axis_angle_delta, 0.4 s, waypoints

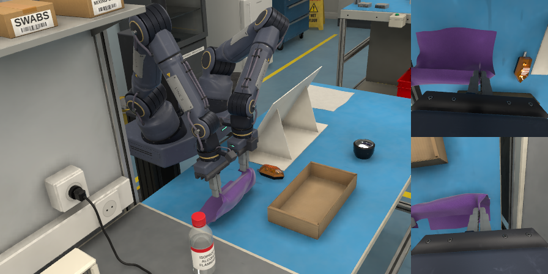R 395 -270 116, 10 0 -99, 1 -100 0, 3. L 383 -106 116, 0 0 -100, 0 100 0, 4. Base. Camera 1096 -1091 880, -59 66 -47, 78 63 -8

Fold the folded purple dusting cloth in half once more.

right position: 1.3 -0.1 0.5; rotation: -0.17 0.99 -0.01 0.8; gripper: 0.0
left position: 1.4 0.0 0.6; rotation: 0.74 -0.43 0.52 0.1; gripper: 0.6
base: 0.0 0.0 0.0
